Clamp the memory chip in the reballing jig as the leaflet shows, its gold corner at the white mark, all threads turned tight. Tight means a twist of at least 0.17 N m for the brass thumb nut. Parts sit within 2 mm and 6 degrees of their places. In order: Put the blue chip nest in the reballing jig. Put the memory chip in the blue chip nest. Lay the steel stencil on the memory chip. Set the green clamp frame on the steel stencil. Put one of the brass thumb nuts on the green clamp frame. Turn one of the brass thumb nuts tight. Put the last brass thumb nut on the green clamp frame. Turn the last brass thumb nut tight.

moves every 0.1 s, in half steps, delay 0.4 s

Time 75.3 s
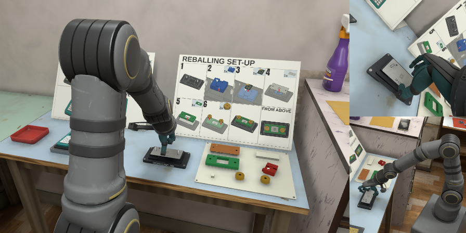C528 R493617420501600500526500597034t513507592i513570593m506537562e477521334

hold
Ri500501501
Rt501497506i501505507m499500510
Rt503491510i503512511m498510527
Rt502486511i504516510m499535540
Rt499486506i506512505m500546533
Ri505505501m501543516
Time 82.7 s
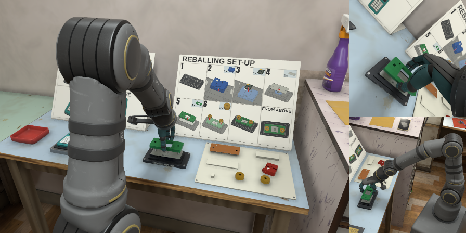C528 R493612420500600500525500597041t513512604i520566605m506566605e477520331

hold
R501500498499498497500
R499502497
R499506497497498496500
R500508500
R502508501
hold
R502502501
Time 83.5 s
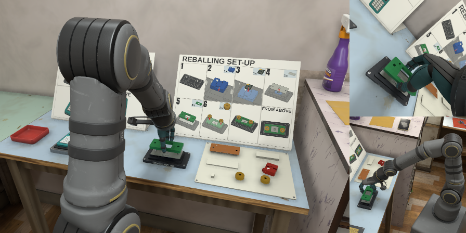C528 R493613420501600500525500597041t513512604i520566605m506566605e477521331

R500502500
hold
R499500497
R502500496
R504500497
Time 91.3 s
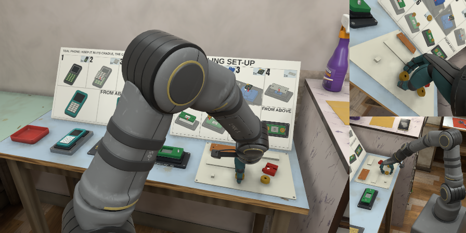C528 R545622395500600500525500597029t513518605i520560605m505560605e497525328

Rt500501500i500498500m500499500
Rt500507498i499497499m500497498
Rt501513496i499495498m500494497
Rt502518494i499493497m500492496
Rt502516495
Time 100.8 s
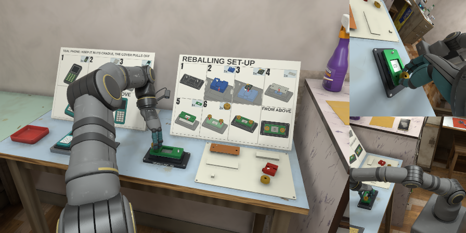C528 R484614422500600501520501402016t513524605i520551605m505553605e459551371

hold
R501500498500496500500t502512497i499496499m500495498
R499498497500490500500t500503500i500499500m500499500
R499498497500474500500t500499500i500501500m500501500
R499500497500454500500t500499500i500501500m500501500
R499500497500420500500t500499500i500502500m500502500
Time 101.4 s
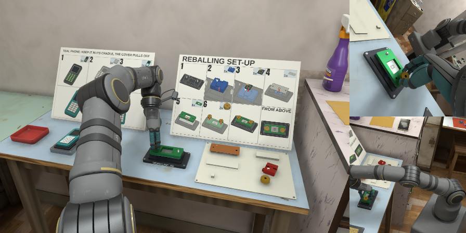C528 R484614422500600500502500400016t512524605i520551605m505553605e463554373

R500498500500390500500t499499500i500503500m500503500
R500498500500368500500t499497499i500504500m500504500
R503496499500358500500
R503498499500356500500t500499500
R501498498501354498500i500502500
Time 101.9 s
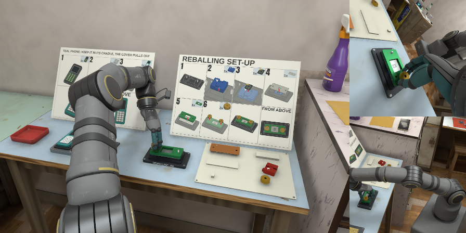C528 R484614422500600500531500405022t513520605i520554605m505555605e460552371

R500498500501354498500t500501500
R498498499501354498500
R498498499500354500500
R498500499500356500500t500501500
R498500499500356500500
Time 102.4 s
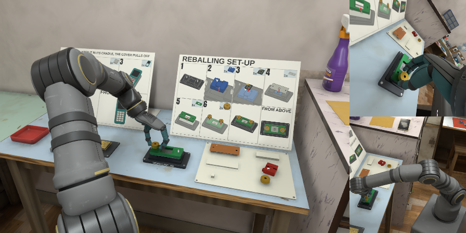C528 R484614422500600500596500471027t513518605i520558605m505559605e452537357

R498500499502360501500
R498498499502380501500
R500498500502404501500
R502496501502426501500
R504498500502434501500
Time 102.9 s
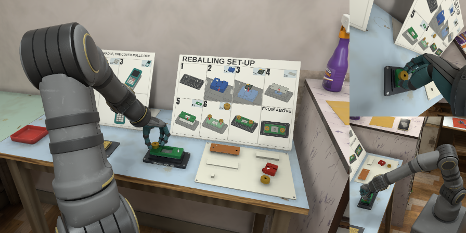C528 R484614422500600499576501565027t513519605i520558605m505559605e461524340

R504496500502438501500
R504496500503436499500
R502496501503434499500
R501496503502434501500
R500496504502426501500i499500500
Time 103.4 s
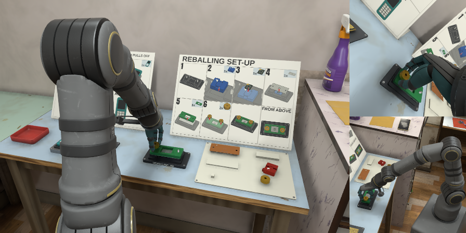C528 R483614422500600499522501597026t513519605i520558605m505559605e471521334

R500498504501406503500
R501498503501384503500
R502498501503366504500
R503498499503358504500
R503500499502356501500
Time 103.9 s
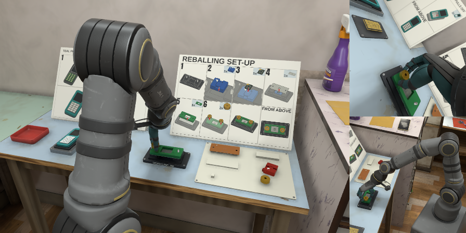C528 R483614422501600499476501597027t513519605i520559605m505559605e481522334

R504500497500356500500e550576585
R504502497498356499500
R504502497498356499500
R504504497499356497500
R504504497499358497500
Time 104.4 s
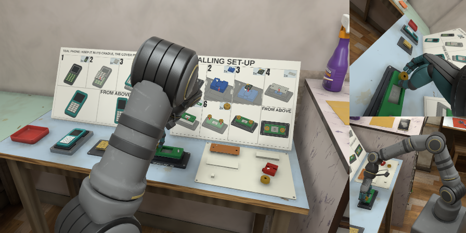C528 R483613423500600501408499540027t513519605i519559605m505559605e497530344

R502504496499358497500
R503502499499362497500
R501500498499380497500
R500500500499404497500
R501500498497440496500
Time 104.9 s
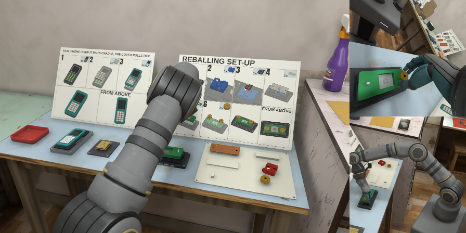C528 R483613422499600501417500444027t513519605i519559605m505559605e500547361

hold
hold
hold
hold
R500498500500504500500t500504500i501497500m500496500
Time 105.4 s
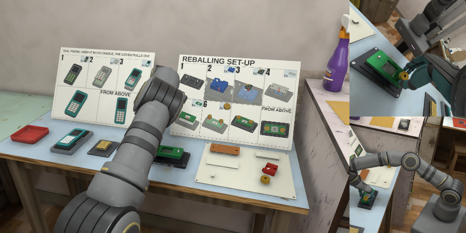C528 R483614422499600500473500404027t513519605i519559605m505559605e492555371

R500498500500510500500t500506500i501496500m500495500
R500498500502522501500i500496500m500495500
R500500500500538500500t500500499i500495500m500495500
R501500498500568500500t500500499i500495500m500495500
R501500498500596500500t500504499i499500500m500499499
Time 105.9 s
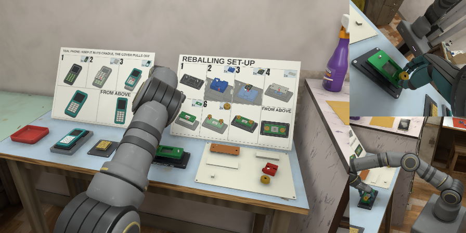C528 R483614422500600500474500403024t513521605i520558605m505557605e491555371

R502498501500620500500t501511498i499499499m500498498
R502498501500634500500t503517496i499496498m500495497
R503498499499642502500t504519495i499493498m500493497
R501496498499646502500
R501496498499648502500m499493497
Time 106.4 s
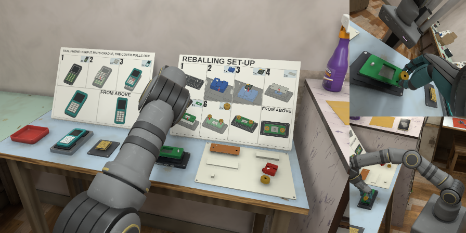C528 R483614422500600500445500416019t512521604i520553606m505552606e494554369

R501498498499648502500
R501498498500648500500
R501498498500648500500
R501498498500648500500
R502498496502644501500
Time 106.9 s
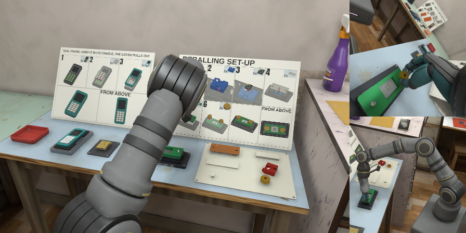C528 R483614423500600500400500507017t511524604i520553605m505552605e501540354

R500498496502624501500
R502498496501600498500
R501498498501582498500
R498500499501574498500
R498500499502570501500
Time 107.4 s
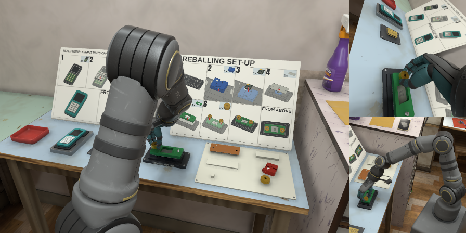C528 R483614423500600499453501588016t511524604i520553605m505552605e490525338

R498498499502566501500i499491497
R498498499502562501500
R497498501501562498500
R500498500501568498500
R499498502499590497500
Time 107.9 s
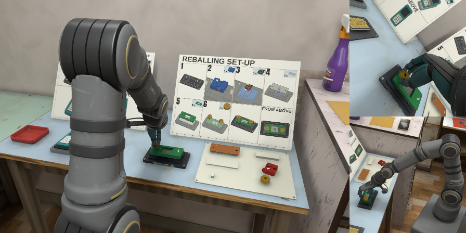C528 R483614422500600499504501600016t512525604i520554605m505553605e477521333

R501498503501614498500
R501498503502632496500
R502498501502642496500e422544568
R502498501500646496500
R502498501499646497500
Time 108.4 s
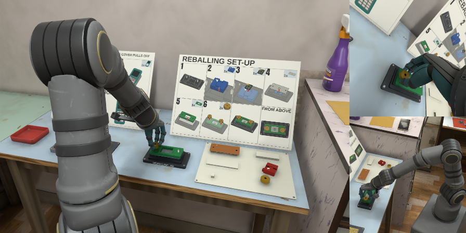C528 R483614422499600499549501587016t511525604i520555605m505553605e467521335

R500498500498646499500
R500498500500646500500t505517495i499493498m500494498
R502498501500646500500
R502498501498646499500
R502500501497646501500
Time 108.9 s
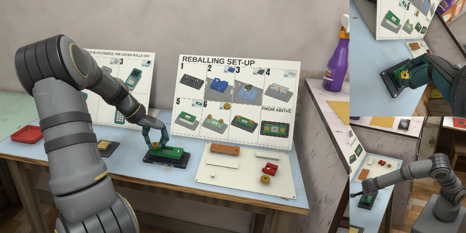C528 R483614422500600500599500510016t512524605i520553605m505552605e453530348

R502500501497640501500
R503498499497620501500
R503498499497594501500
R504498500499560502500
hold
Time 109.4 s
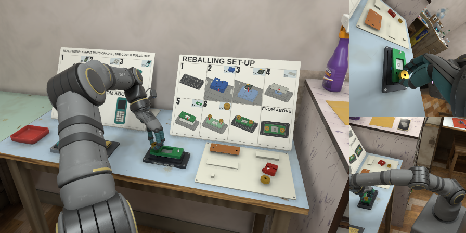C528 R483614422500600501561501421016t512524605i520554605m505552605e453547366

hold
hold
hold
R504498497500496500500t503512496i499494498m500496498
R504498497500490500500t501504499i500498499m500499499
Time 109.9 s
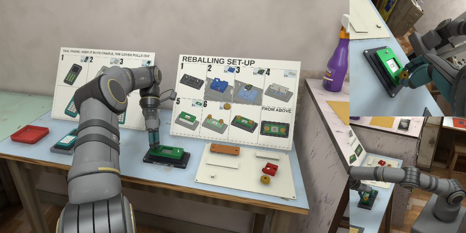C528 R483614422500600500503500400016t513524605i520554605m505552605e462555373

R504498497500474500500t500499500i500501500m500501500
R503498499500452500500t500499500i500502500m500502500
R503498499501420498500t500499500i500502500m500502500
R503500499501390498500t500498500i500503500m500503500
R503498499501370498500t500497500i500503500m500504500
R503498499498360499500i500502500
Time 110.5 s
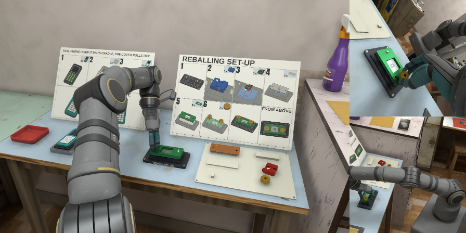C528 R483614422500600500505500400018t512523605i520554605m505553605e461554373

R501498498498356499500
R500498500500354500500
R500498500501354498500
R500498500501356498500t500501500
R498500499501356498500
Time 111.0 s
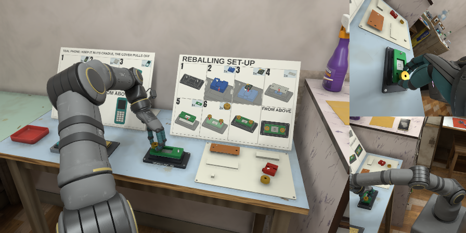C528 R484614422500600501563501423025t512520605i520558605m505557605e452545364

R498500499500356500500
R498500499500356500500
R499500497501360503500
R499500497502382501500
R501498498502408501500
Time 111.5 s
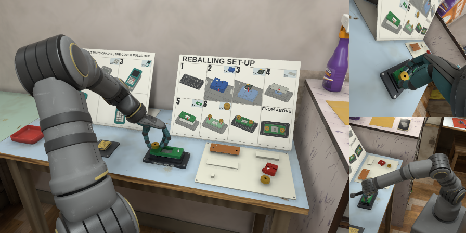C528 R484614423500600500598500522027t512519605i520558605m505558605e454529346

R502496501502428501500
R504496502502436501500
R504496502502438501500
R504498500502438501500
R504496502502436501500
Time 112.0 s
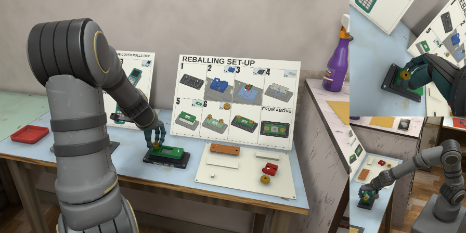C528 R483615422500600499549501587026t512520605i520558605m505558605e467521335

R502496501502434501500
R501496503502430501500
R499498502502412501500
R501498503502388501500
R501498503501370503500
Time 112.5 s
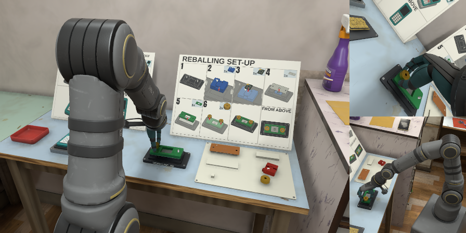C528 R483615422500600499506501600026t512520605i520558605m505559605e477521334

R502498501501360503500
R503498499501356503500
R504500497502356501500
R504502497500356500500
R504504497498356499500
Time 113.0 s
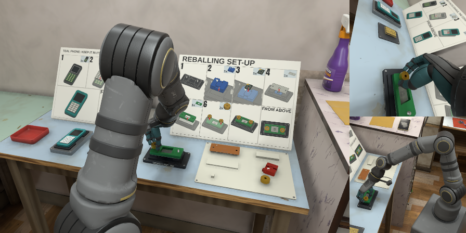C528 R483614422501600500441501581026t512520605i520558605m505559605e490525338

R504504497499356497500
R504504497499356497500
R504504497499356497500
R504504497497360496500
R501502498497376496500
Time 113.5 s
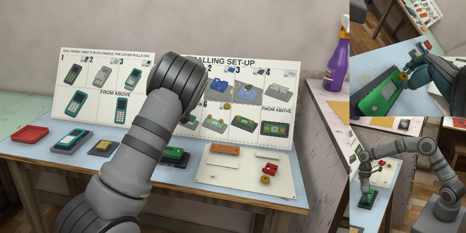C528 R483613423499600501400499505027t513519605i520558605m505559605e501540354

R501500498497398496500
R500500500499434497500
R500500500499464497500
hold
hold
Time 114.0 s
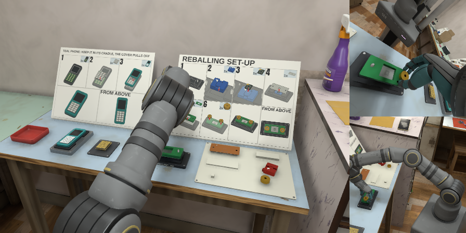C528 R483614422498600501448500415026t512520605i520558605m505559605e495554369

hold
hold
R501498498501504498500t500506499i500496500m500495500
R501498498501510498500
R503498499500522500500t500506500i500496500
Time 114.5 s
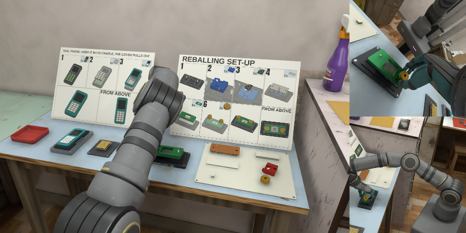C528 R483614422499600500475500403026t512520605i520558605m505559605e491556371

R503498499500540500500t501500500i500496500m500495500
R503498499500568500500i500496500m501500500
R501498498500596500500t501505499i499499500m500498499
R500498500500620500500t501512497i499497499m500496498
R500498500501634503500t501518495i498494498m499492497
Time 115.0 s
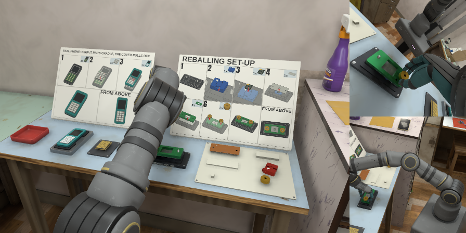C528 R483614422500600500469500405020t512522605i520555605m505555605e492556371

R501498498499642502500e531422419
R501498498501646503500t503517495i499492498
R501498498499648502500
R501498498499648502500
R501498498499646502500
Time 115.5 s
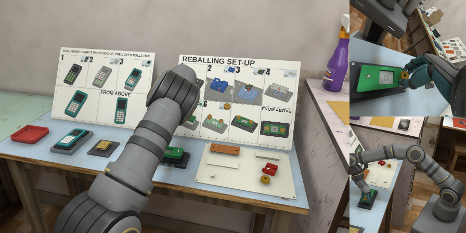C528 R483614422501600500414501449017t511524604i520554605m505553605e499550364

R501498498500646500500
R501498498500646500500
R501498498500642500500
R501500498500624500500
R502500496501602498500t505518495
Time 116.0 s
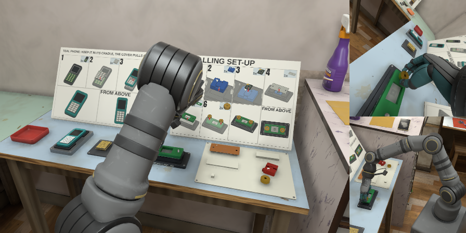C528 R483614423500600500411500546016t511523604i521553605m505552605e498533346

R501500498501584498500
R501500498501576498500
R500500500500568500500t504515495i498491496m500493497
R498498499502564501500
R500498500502562501500
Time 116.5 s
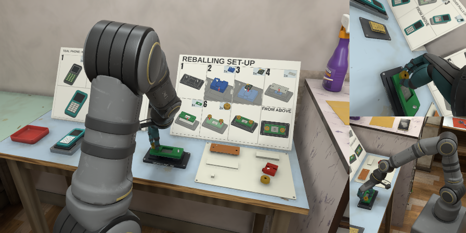C528 R483614422500600499479501598016t511525604i521554606m505553605e484522335

R500498500501560498500
R500498500501568498500
R500498500499590497500
R501498503499614497500
R501498503500632496500
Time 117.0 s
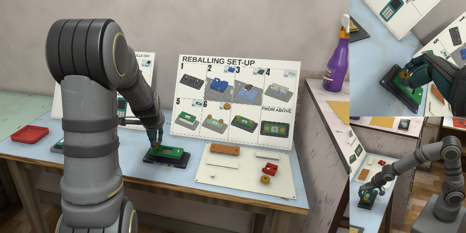C528 R483614422499600499526501597016t512525604i521554605m505553605e472521333

R502498501500640496500e422544568
R502498501500644496500
R502498501499646497500
R500498500499646497500
R500498500498646499500
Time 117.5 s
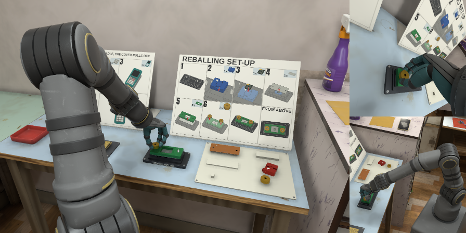C528 R483614422498600499576502565016t512525604i520554605m505553604e462523338

R500498500498644499500
R500498500498644499500
R502498501497644501500
R502498501497640501500
R503498499497622501500
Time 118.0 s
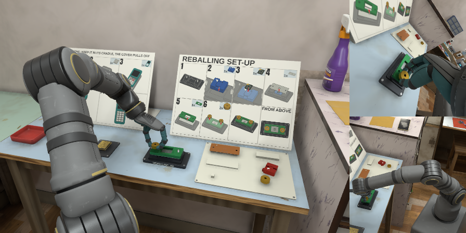C528 R483614422500600501592501461016t511524604i520553604m505552604e450536355

R503498499497596501500t505517495i498492498m500494498
R503498499499560502500
hold
hold
hold
